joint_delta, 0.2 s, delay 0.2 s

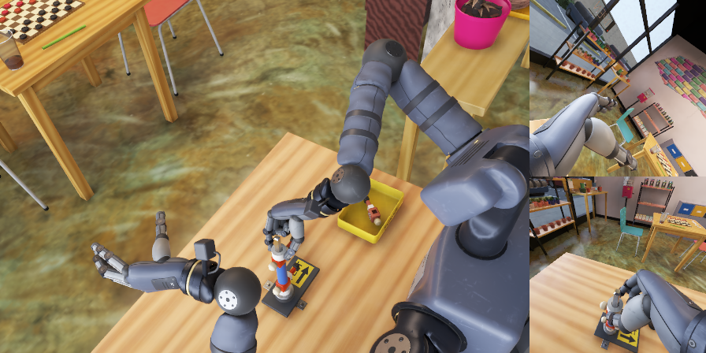R joints 116 17 -93 126 67 -72 131, 395 103 204, 1 49 -87, 100 -4 -1, 16, tips 16 24 124, 15 64 126, 7 45 63, -10 43 56, -22 42 51. L joints 52 47 -11 132 20 -88 127, 557 298 401, 90 -44 -4, -44 -90 2, 96, tips 15 12 123, 21 -106 124, 4 -106 125, -13 -107 122, -28 -104 102. Torso joints 516. Camera 53 530 1082, 41 -50 -76, -84 -54 -10

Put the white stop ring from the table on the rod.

R501504502502502500498511t500491500i500512499m500500502r500499502l500499501
